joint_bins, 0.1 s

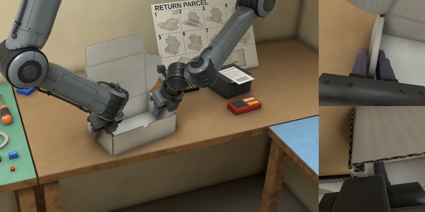R joints -4 27 -88 86 52 -49 -128, 179 -121 29, 47 -6 -88, 13 99 -1, 14. L joints 7 31 -98 88 43 -48 -124, 208 105 33, 50 -7 -87, -11 -99 1, 23. Torso joints 687. Base. Camera -847 821 917, 63 -58 -53, -67 -74 2

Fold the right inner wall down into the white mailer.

128 128 128 127 126 128 129 32 128 128 128 128 128 128 128 62 128 128 128 128
